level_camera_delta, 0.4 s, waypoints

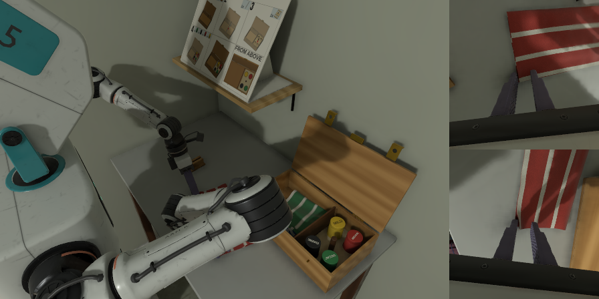R -54 797 485, 34 93 14, 86 -37 35, 26. L -150 796 719, 22 95 -22, 35 -29 -89, 26. Base. Camera 818, -4 64 77, 100 5 0

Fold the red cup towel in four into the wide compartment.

R500494500500500500504 L498494500500500500504 B500499500
